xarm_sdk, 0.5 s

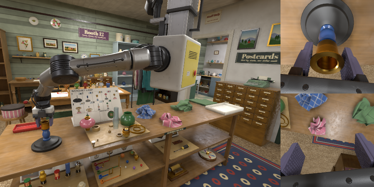R 351 -434 587, 0 0 -100, 0 -100 0, 94. L 557 516 137, 0 0 -100, -56 -83 0, 51. Base. Camera -319 811 524, 56 -80 -23, -81 -58 6
right.set_servo_cartesian([351.0, -434.4, 586.8, 179.9, 0.0, 0.1])
right.set_gripper_position(850)
left.set_servo_cartesian([556.7, 516.2, 136.8, -180.0, 0.2, -34.1])
left.set_gripper_position(461)
base.move(0.0, 0.0, 0.0)

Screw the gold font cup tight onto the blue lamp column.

right.set_servo_cartesian([350.8, -434.2, 586.8, 180.0, 0.0, 0.1])
left.set_servo_cartesian([556.7, 516.2, 134.8, -180.0, 0.1, -55.2])
left.set_gripper_position(382)
base.move(-0.1, -0.2, 0.0)
